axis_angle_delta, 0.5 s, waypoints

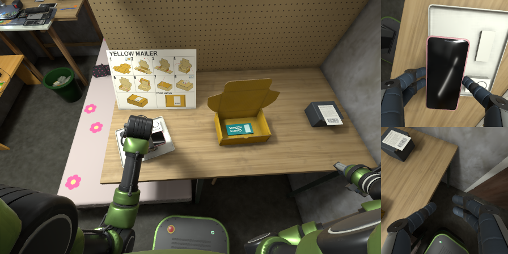R 320 -518 192, 31 -39 -87, -78 -63 0, 30, tips 0 -24 145, 12 22 146, -12 23 146. L 458 218 92, 0 0 -100, 91 41 0, 63, tips 0 40 145, 12 -40 146, -12 -40 147. Base. Camera 99 5 829, 51 4 -86, 7 -100 0

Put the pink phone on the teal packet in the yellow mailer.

right position: 0.0 0.0 0.0; rotation: 0.97 0.24 0.03 0.1; gripper: 3.0; index: 0.0 0.0 0.0; middle: 0.0 0.0 0.0
left position: 2.7 -17.1 5.0; rotation: -0.05 0.01 -1.00 10.0; gripper: 4.8; thumb: 0.0 -1.4 -0.2; index: 0.0 1.2 -0.1; middle: 0.0 1.2 -0.1
base: 0.0 0.0 0.0
